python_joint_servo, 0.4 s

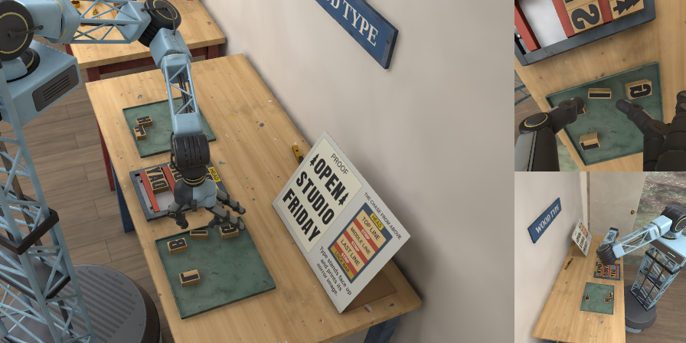R joints 6 110 -62 124 124 80 -80, 214 -425 933, 2 -3 -100, 53 -85 4, 55, tips 0 -40 176, 30 124 157, 0 38 178, -30 124 157. Torso joints 860. Base. Camera -603 -1003 2139, 64 31 -71, 49 -87 5
arm.servo_j([0.104, 1.916, -1.090, 2.163, 2.167, 1.390, -1.392])
arm.gripper.move(0.055)
arm.move_thumb(0.000, -0.040, 0.176)
arm.move_index(0.030, 0.124, 0.157)
arm.move_middle(0.000, 0.038, 0.178)
arm.move_ring(-0.030, 0.124, 0.157)
torso.move(0.860)
base.move(0.000, 0.000, 0.000)

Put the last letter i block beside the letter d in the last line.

arm.servo_j([0.130, 1.896, -1.036, 2.128, 2.179, 1.321, -1.426])
arm.move_thumb(0.000, -0.041, 0.176)
arm.move_index(0.030, 0.125, 0.157)
arm.move_middle(0.000, 0.039, 0.178)
torso.move(0.861)
